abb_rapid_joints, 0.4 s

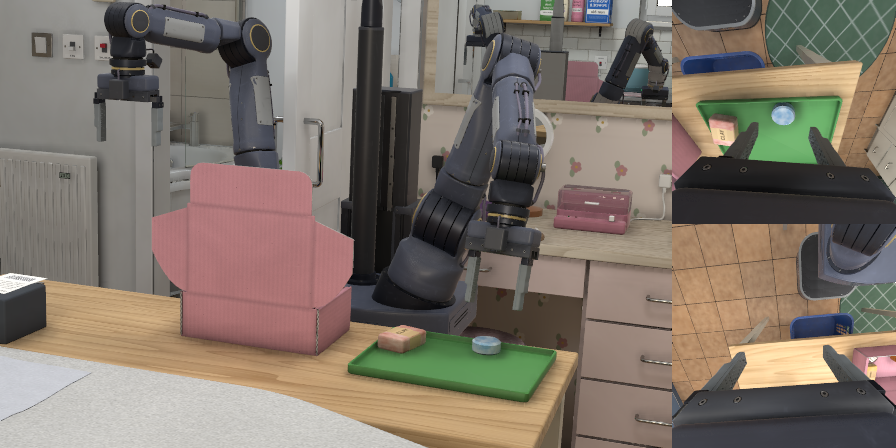R joints 29 -15 12 89 -16 99 -21, 275 -386 280, 0 0 -100, 0 100 0, 110. L joints -1 6 -24 105 -10 49 -29, 422 376 91, 26 -4 -97, 17 99 0, 72. Torso joints 435. Base. Camera 2134 716 567, -92 -33 -21, -34 94 3
T_ROB_R: MoveAbsJ [29.3,-14.5,11.8,89.0,-16.3,98.6,-21.1], vmax, fine, tool0;
T_ROB_R: g_MoveTo 110.0;
T_ROB_L: MoveAbsJ [-1.4,6.2,-23.9,105.4,-10.0,48.8,-28.8], vmax, fine, tool0;
T_ROB_L: g_MoveTo 71.7;
Set_torso [434.6];
Set_base [0.0,0.0,0.0];

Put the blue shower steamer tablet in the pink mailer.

T_ROB_L: MoveAbsJ [0.7,11.3,-23.9,107.3,-7.5,41.8,-30.8], vmax, fine, tool0;
